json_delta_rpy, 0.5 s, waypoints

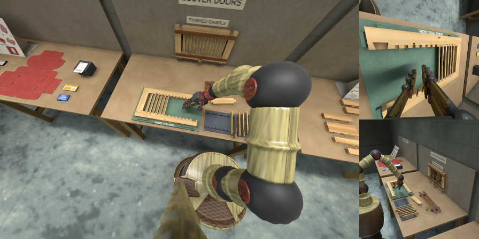R 479 240 82, 0 57 -82, 0 82 57, 16. Base. Head 11 66. Camera 35 204 846, 40 7 -91, 19 -98 0

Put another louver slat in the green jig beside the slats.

{"arm": {"position": {"x": -22.2, "y": -197.6, "z": 12.9}, "rotation": {"roll": -20.0, "pitch": 0.0, "yaw": 0.1}, "grip": 0.13}}
